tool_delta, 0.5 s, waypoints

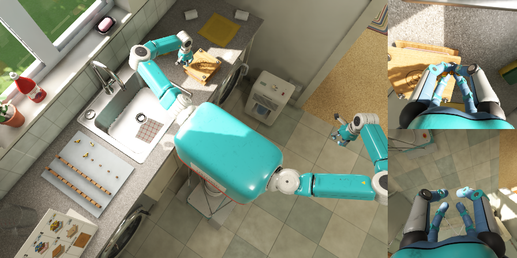R 668 1208 404, 0 100 0, 99 0 -13, 26, tips 0 -20 123, 20 0 123, 0 20 123, -20 0 123. L -81 1343 940, 0 100 1, -96 0 -26, 9, tips 0 9 122, 10 0 123, 0 -13 123, -11 0 123. Base. Camera 1438, -2 93 35, 100 3 0

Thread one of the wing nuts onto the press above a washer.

R501500500500501500501t500500500i500500500m500500500r500500500 L501500506500500500491t500491494i479494487m499526482r523494485 B500500499
